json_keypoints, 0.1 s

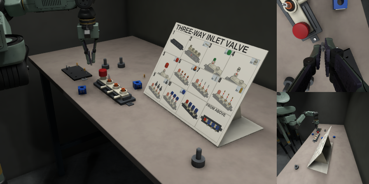R 578 135 967, 0 0 -100, -88 47 0, 7. Base. Camera 85 -993 1391, 49 76 -44, 83 -55 -2
{"arm": {"points": [578.0, 134.3, 1086.8, 589.6, 128.3, 966.8, 566.1, 140.8, 966.8]}, "base": [0.0, 0.0, 0.000]}

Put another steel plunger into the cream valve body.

{"arm": {"points": [588.4, 83.9, 1092.8, 597.3, 80.0, 972.8, 579.1, 88.3, 972.8]}, "base": [0.1, 0.0, 0.000]}
